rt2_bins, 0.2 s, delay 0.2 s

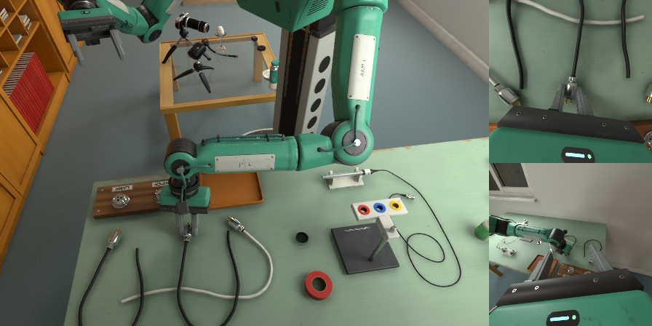R 612 -11 363, 23 91 -34, 97 -20 13, 73. L 644 282 24, 23 21 -95, 71 -71 1, 23. Camera 796 665 731, -43 -49 -76, -74 67 0

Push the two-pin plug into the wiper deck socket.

0 136 138 117 117 138 123 114 129 117 146 142 106 120 254
